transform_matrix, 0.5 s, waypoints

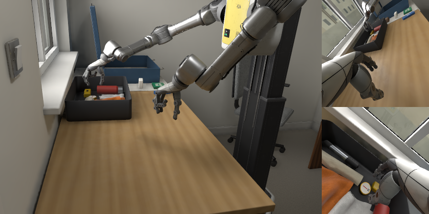R 800 -320 105, 2 0 -100, 100 1 2, 56, tips 13 15 134, 26 87 135, 7 87 135, -11 44 71. L 518 284 152, 0 0 -100, -56 83 0, 69, tips 12 -8 134, 26 -93 135, 7 -94 136, -11 -44 71. Base. Camera 789 1218 551, -23 -90 -36, -97 23 5
right matrix: -0.006 1.000 0.020 0.800 1.000 0.006 0.000 -0.320 0.000 0.020 -1.000 0.105; gripper: 0.056; thumb: 0.013 0.015 0.134; index: 0.026 0.087 0.135; middle: 0.007 0.087 0.135; ring: -0.011 0.044 0.071
left matrix: -0.825 -0.564 0.002 0.518 -0.564 0.825 0.003 0.284 -0.003 0.001 -1.000 0.152; gripper: 0.069; thumb: 0.012 -0.008 0.134; index: 0.026 -0.093 0.135; middle: 0.007 -0.094 0.136; ring: -0.011 -0.044 0.071
base: 0.000 0.000 0.000

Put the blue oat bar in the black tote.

right matrix: -0.347 0.938 0.011 0.703 0.938 0.347 0.007 -0.332 0.003 0.013 -1.000 0.163; thumb: 0.013 0.014 0.134; index: 0.025 0.087 0.135
left matrix: -0.825 -0.565 0.003 0.518 -0.565 0.825 0.003 0.283 -0.004 0.001 -1.000 0.152; thumb: 0.012 -0.009 0.134; ring: -0.011 -0.044 0.072
